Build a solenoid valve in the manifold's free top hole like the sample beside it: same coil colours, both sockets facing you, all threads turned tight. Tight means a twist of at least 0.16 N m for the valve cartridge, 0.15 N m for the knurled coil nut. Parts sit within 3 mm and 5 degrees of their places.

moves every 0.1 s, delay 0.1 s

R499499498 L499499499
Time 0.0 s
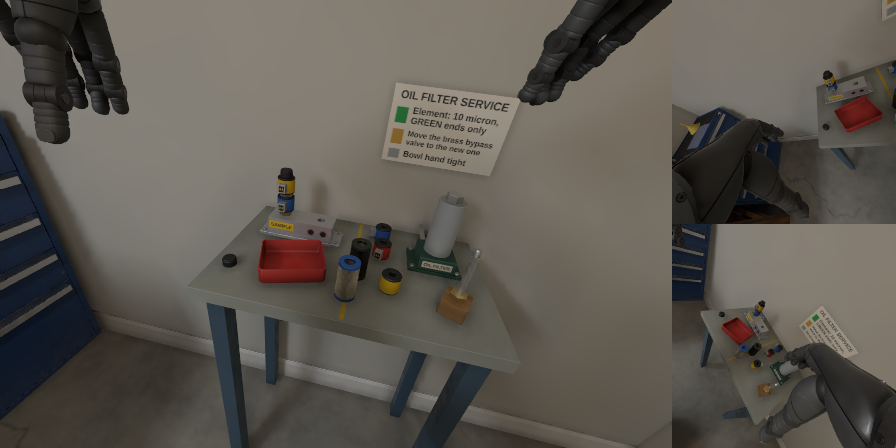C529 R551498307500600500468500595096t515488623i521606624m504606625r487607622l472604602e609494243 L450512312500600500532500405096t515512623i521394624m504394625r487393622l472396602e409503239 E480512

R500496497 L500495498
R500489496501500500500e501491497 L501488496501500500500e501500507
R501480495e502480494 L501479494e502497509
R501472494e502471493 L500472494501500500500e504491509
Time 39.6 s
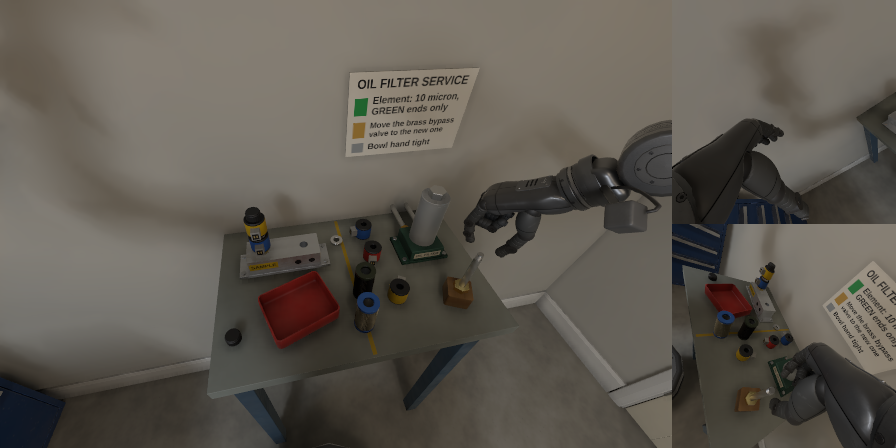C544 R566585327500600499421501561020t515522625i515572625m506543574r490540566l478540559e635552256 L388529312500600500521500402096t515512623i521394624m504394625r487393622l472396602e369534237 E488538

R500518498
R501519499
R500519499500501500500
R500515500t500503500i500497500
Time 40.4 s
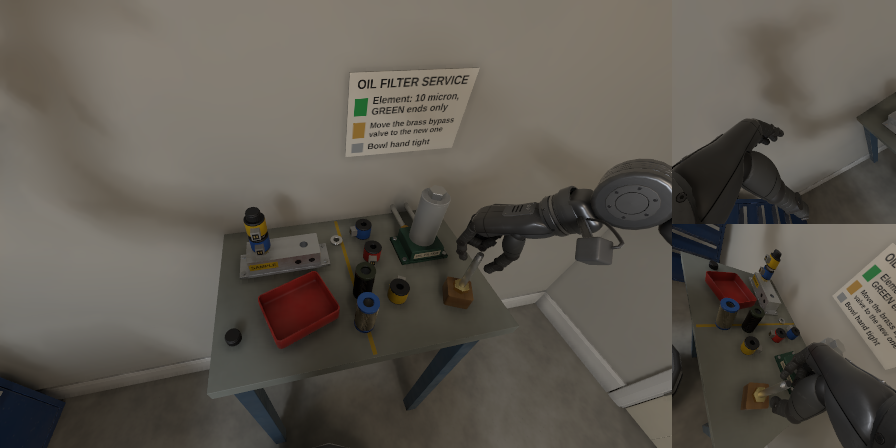C544 R566596327500600500421500562015t515526624i515568625m506543574r490540566l479540559e635552254 L388529312500600500521500402096t515512623i521394624m504394625r487393622l472396602e368534237 E488538

Rt499499501i499502501m500500501r500500501l500500501
Rt500503500i500497500
Rt500502501i500498501
Rt500504500i500496500
Rt500504500i500496500
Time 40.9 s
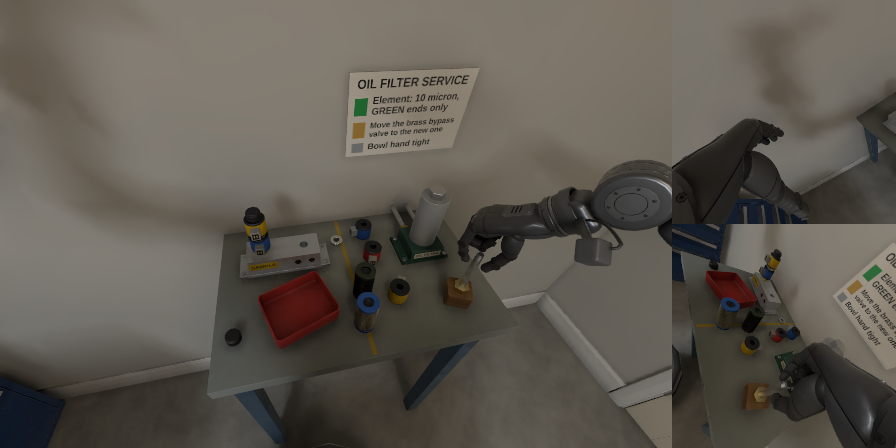C544 R566596327500600500421500562009t515530624i516564626m506543574r490540566l479539560e635552254 L388529312500600500521500402096t515512623i521394624m504394625r487393622l472396602e368534237 E488538

Rt499505500i500494500
hold
Rt500504500i501495500
Rt501503499i501497499
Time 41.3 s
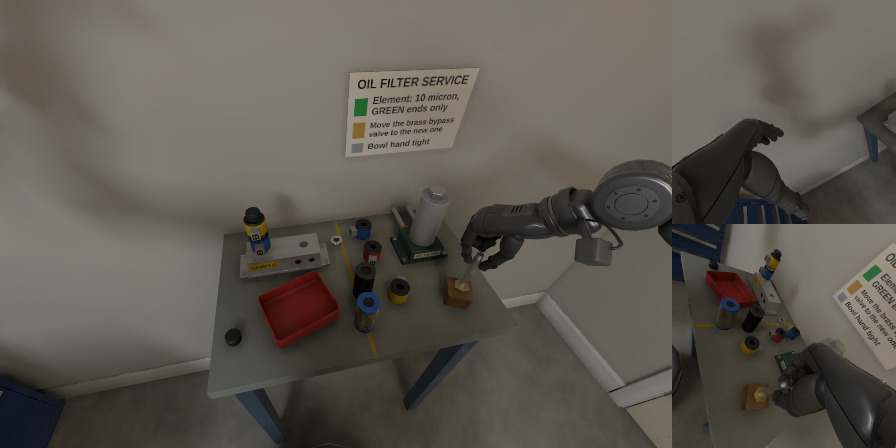C544 R566596327500600500421500562003t515534625i516560626m506543574r490540566l479539560e635552254 L388529312500600500521500402096t515512623i521394624m504394625r487393622l472396602e368534237 E488538

Rt501509497i501491497m500500498r500500498l500500498
Rt502514495i502486495m500500497r500500497
Rt501516494i502485494m500500497l501500497
Ri503484494m500500497r500500497
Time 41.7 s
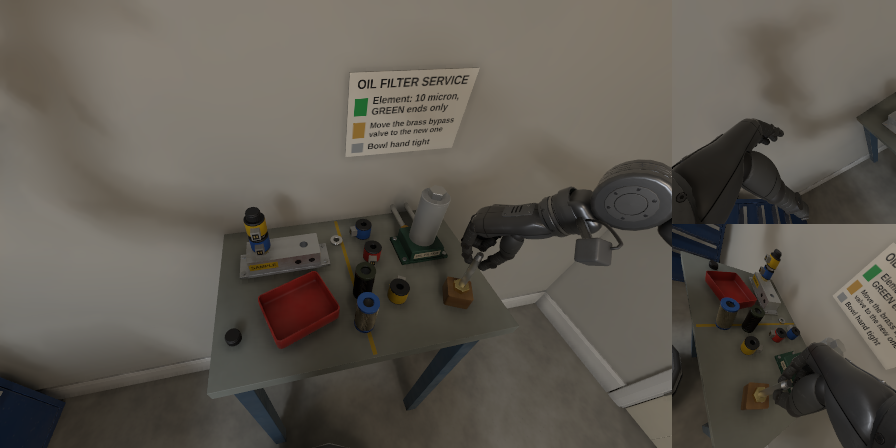C544 R566596327500600500421500562000t515535624i516558625m506544572r490540564l478539558e635552254 L388529312500600500521500402096t515512623i521394624m504394625r487393622l472396602e368534237 E488538

Rm500500497r500500497l501501498
Rt502516495m500500497l501500498
Rm500500497r500500497l500500498
hold
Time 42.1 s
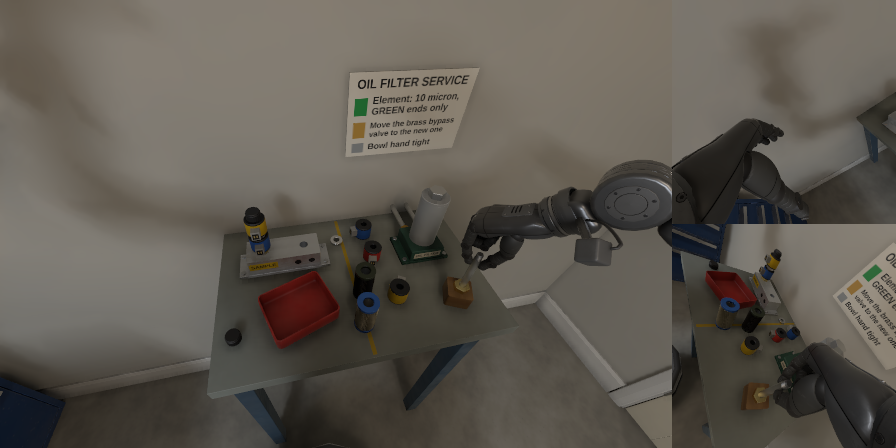C544 R566596327500600500421500562000t515536624i516558625m506544568r490540561l479540555e635552254 L388529312500600500521500402096t515512623i521394624m504394625r487393622l472396602e368534237 E488538

Rm500500497r500501497l500500498
hold
R500497500m500500497r500501498l500501498
R500494500
R500488500
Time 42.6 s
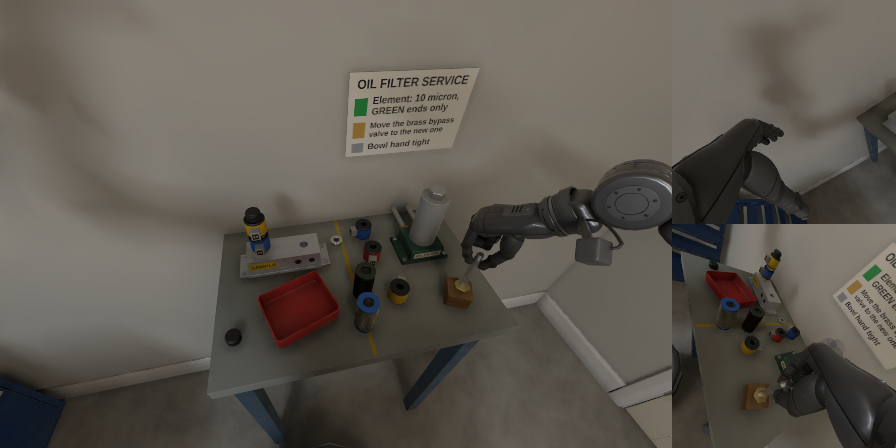C544 R566595327500600500421500562000t515536624i517558625m506544565r490541558l479540553e635552254 L388529312500600500521500402096t515512623i521394624m504394625r487393622l472396602e368534237 E488538

R499482499m500501498r499501499l500501499
R499475499
R495474500500499500500
R489475503t503516494r500501499
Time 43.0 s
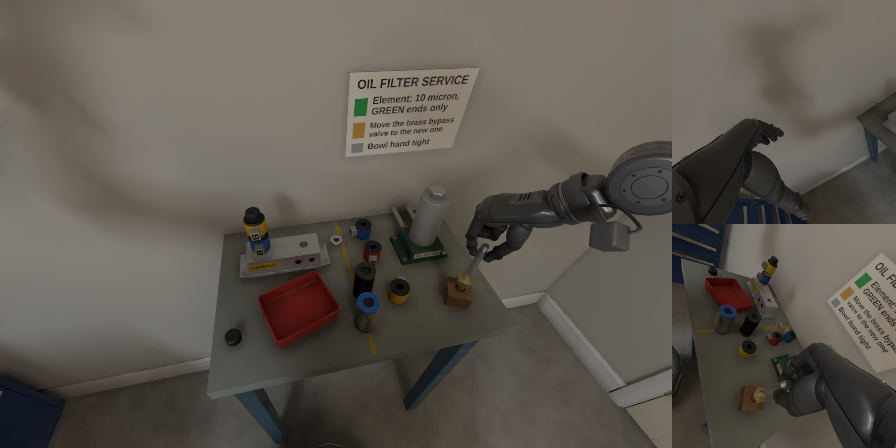C544 R566588327500600500421500562001t515536624i517558625m507545562r490542557l478541552e635552255 L388529312500600500521500402096t515512623i521394624m504394625r487393622l472396602e368534237 E488538

R479481506500498500500
R467487510500497500500
R457493513500496500500
R451496514500496500500e481491548
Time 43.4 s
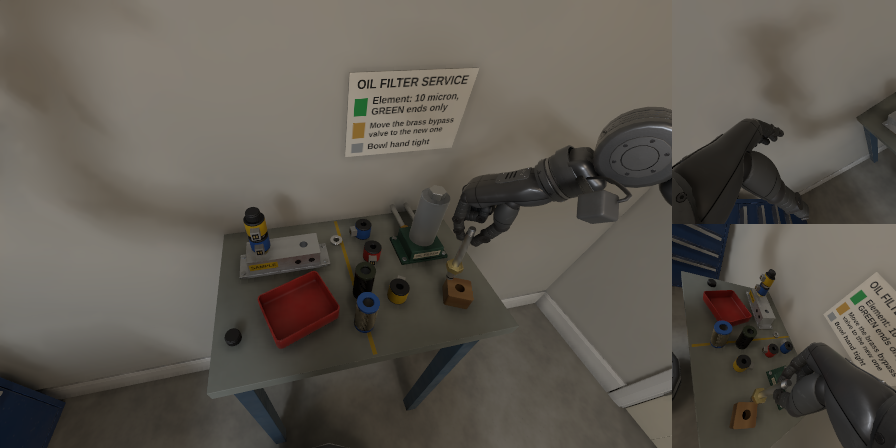C544 R556582330500600500419500559001t515536624i517558625m507545562r490542556l478542551e633551264 L388529312500600500521500402096t515512623i521394624m504394625r487393622l472396602e368534237 E488538

R449497515500495500500e476488548
R448497515500495500500
R447498515500495500500
R448498514501495500500
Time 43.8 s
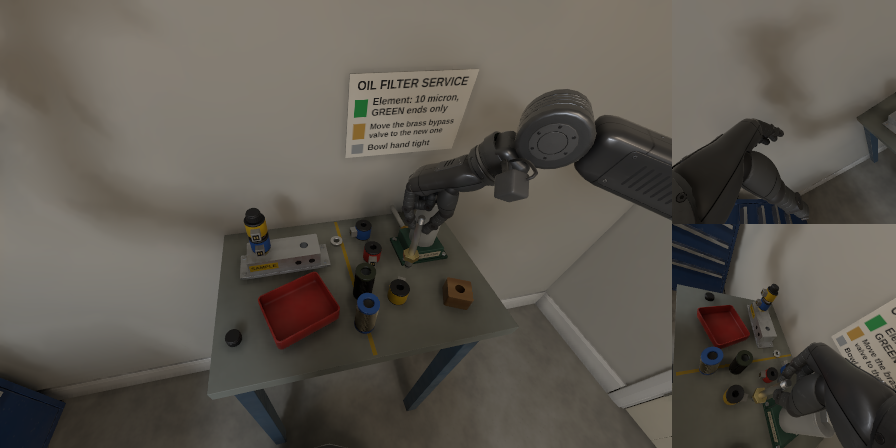C544 R536582336501600499415501553001t515536624i517558625m507545562r490542556l478542551e624548283 L388529312500600500521500402096t515512623i521394624m504394625r487393622l472396602e369535237 E488538

R448497514501495501500 L500499499
R448497514501495501500e463493537
R449497514500496500500e460493535
R449497514501496500500e458494532
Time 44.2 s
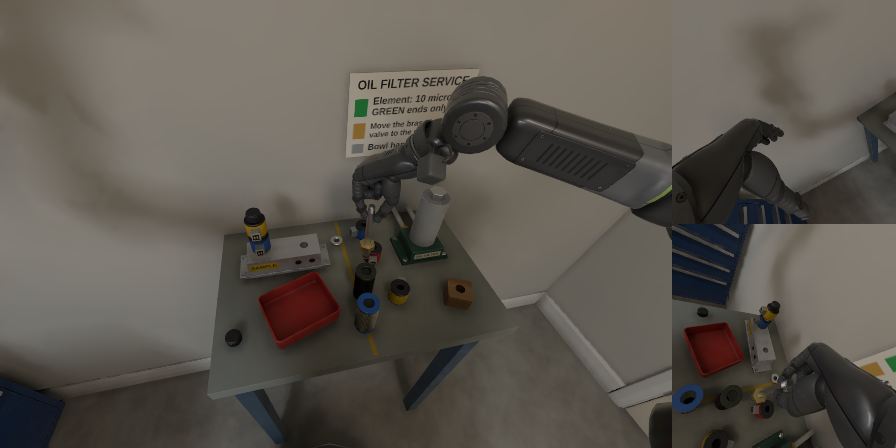C544 R513581343501600500412501547001t515536624i517558625m507545562r490542556l478542551e606544303 L388529312500600500521500402096t515512623i521394624m504394625r487393622l472396602e369534237 E488538

R449497514500495500500t504515495r500501500l500500499e454495530
R450498514500495501500e454496526
R455499513501496501500e457496521
R462502511501497501500
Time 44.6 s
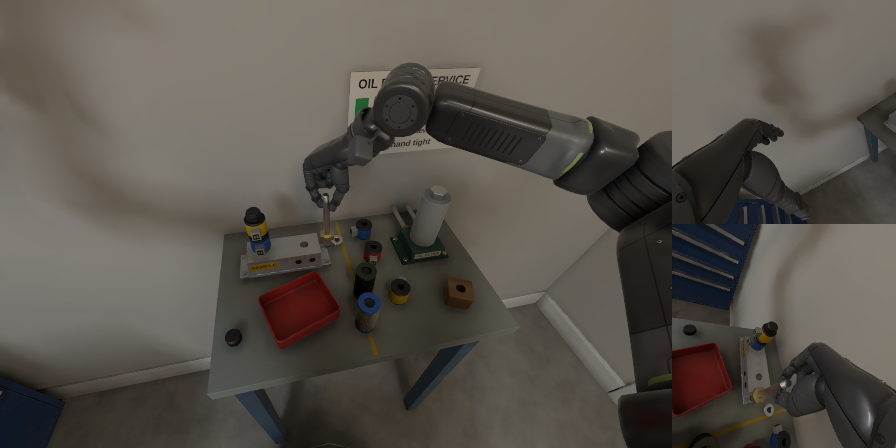C544 R496580348501600499409501542001t516536624i517558625m507545562r490543556l478542551e593543311 L388529312500600500521500402096t515512623i521394624m504394625r487393622l472396602e369534237 E488538

R473503507501497500500
R485504504
R494502502
R499501500
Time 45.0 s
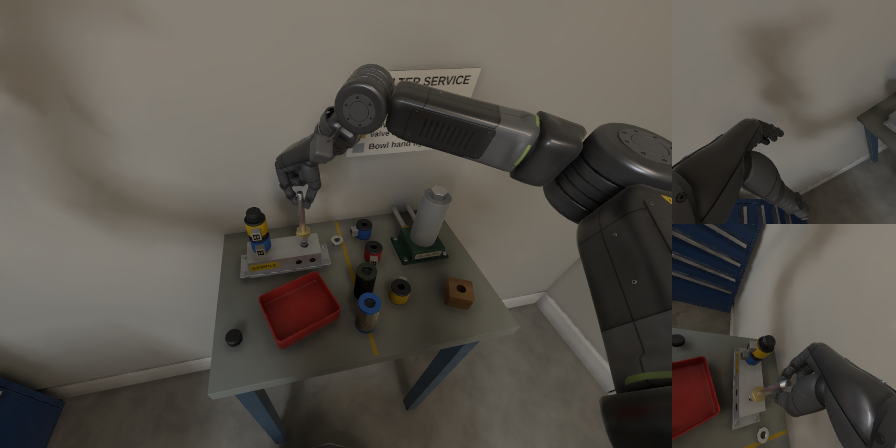C544 R486582351501600500408501539001t517536624i517558625m507545562r490543556l478542551e581543316 L388529312500600500521500402096t515512623i521394624m504394625r487393622l472396602e369534237 E488538

hold
hold
hold
hold
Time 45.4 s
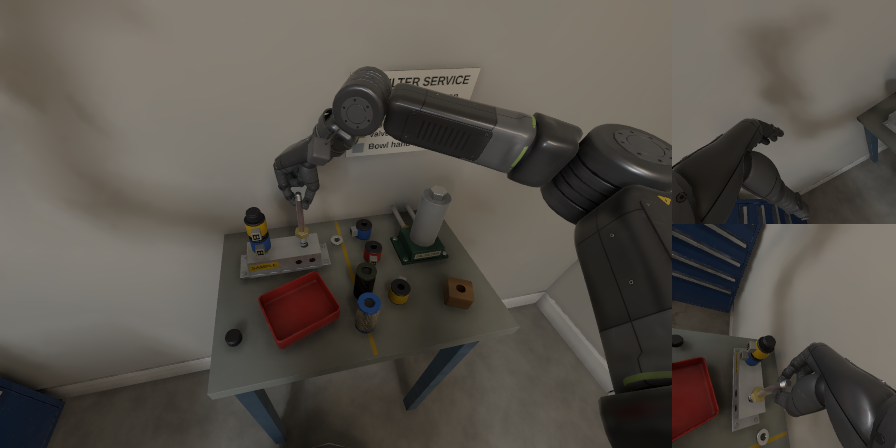C544 R485583351501600500408501539001t517536624i517558625m507545562r490543556l478542551e581543316 L388529312500600500521500402096t515512623i521394624m504394625r487393622l472396602e369534237 E488538

hold
R502498499t501516494
hold
R502498499
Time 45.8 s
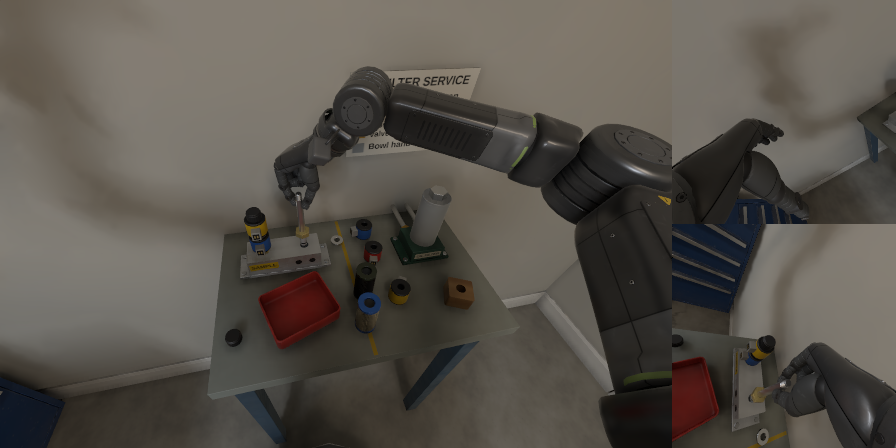C544 R485583351501600500408501539001t517536624i517558625m507545562r490543556l478542551e581543316 L388529312500600500521500402096t515512623i521394624m504394625r487393622l472396602e369534237 E488538

hold
hold
R502499499500500501500
R503500499501500501500
R503502499502500501500
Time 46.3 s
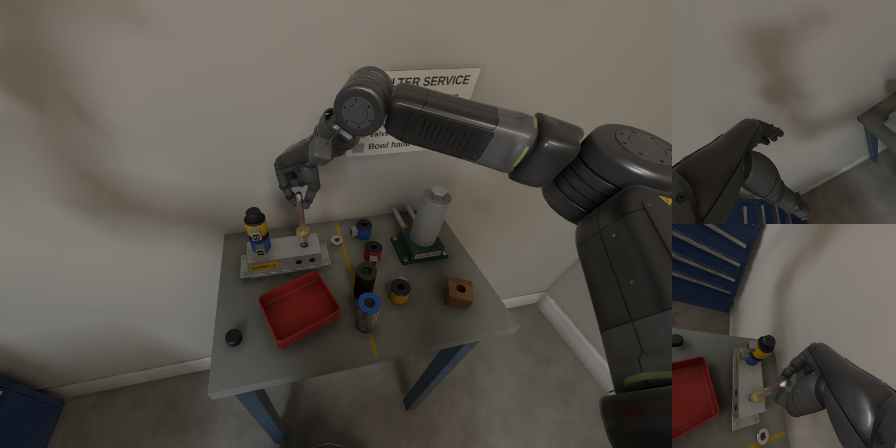C544 R486583351500600500408500539001t516536624i517558625m507545562r490543556l478542551e582544316 L388529312500600500521500402096t515512623i521394624m504394625r487393622l472396602e369534237 E488538

R502504499
R501505499
R501505499
R501505499
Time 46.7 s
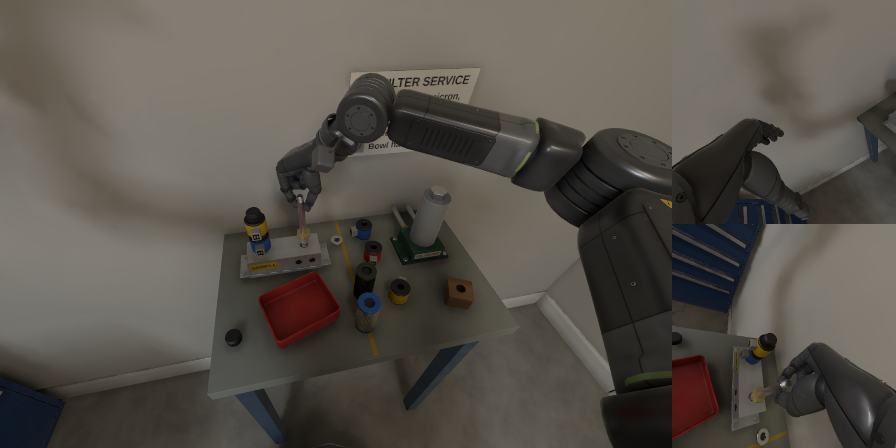C544 R486584351500600502408499539001t516536624i517558625m507545562r490543556l478542551e582545316 L388529312500600500521500402096t515512623i521394624m504394625r487393622l472396602e369534237 E488538

R502505499
R501505499
R501505499
R501505499
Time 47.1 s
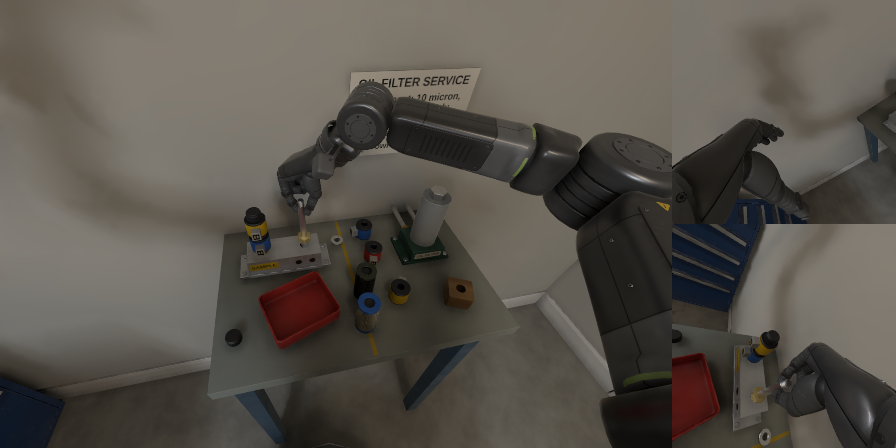C544 R486587351500600502408499539001t516536624i517558625m507545562r490543556l478542551e582546316 L388529312500600500521500402096t515512623i521394624m504394625r487393622l472396602e369534237 E488538

R501504499
R501504500
R501504499
R501498499
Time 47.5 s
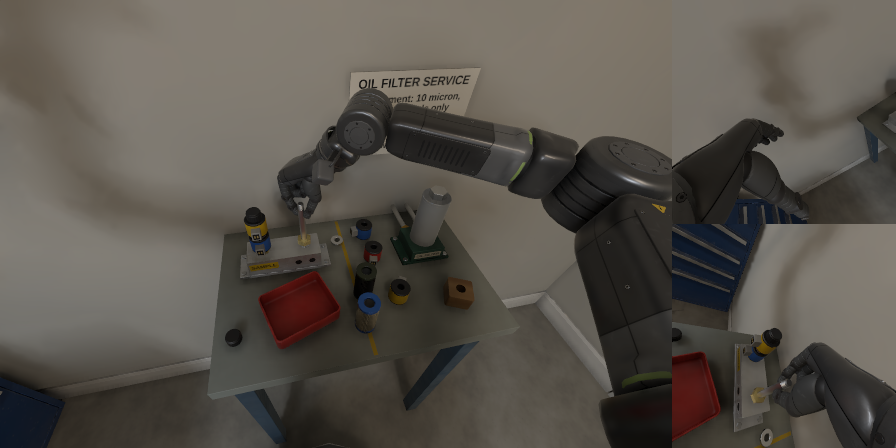C544 R486589351500600502408499539001t516536624i516558625m507545562r490543556l478542551e583547316 L388529312500600500521500402096t515512623i521394624m504394625r487393622l472396602e369534237 E488538

R502498499t501515495
hold
hold
hold
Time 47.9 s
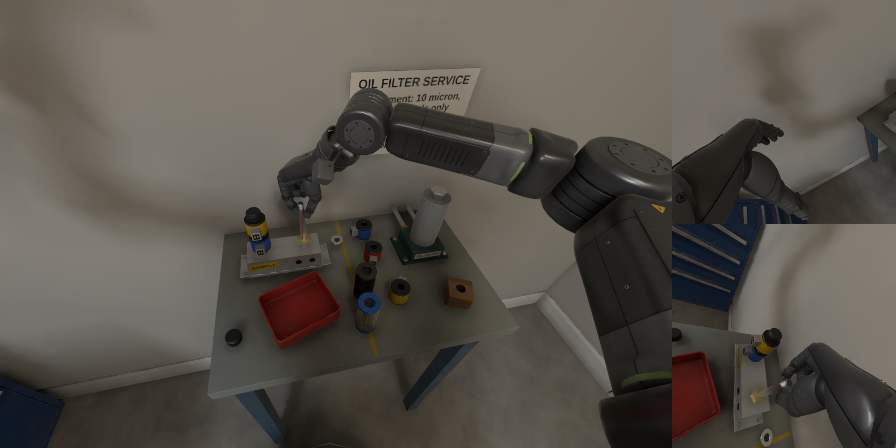C544 R486589351500600502408499539001t516536624i516558625m507545562r490543556l478542551e583547316 L388529312500600500521500402096t515512623i521394624m504394625r487393622l472396602e369534237 E488538

hold
R501499499
R501500499
R501502499
R501503499
R501505499
